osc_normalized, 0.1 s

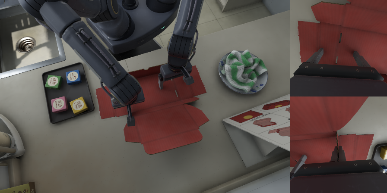R 433 -352 38, -15 6 -99, -41 -91 0, 2. L 471 -146 16, 10 -4 -99, -34 -94 0, 100. Base. Camera 659 -453 748, -27 22 -94, 63 78 0

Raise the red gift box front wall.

[-0.012, 0.005, -0.018, -0.053, -0.125, 0.000, 1.00, 0.000, 0.000, 0.000, 0.000, 0.000, 0.000, -0.82, 0.000, 0.000, 0.000]
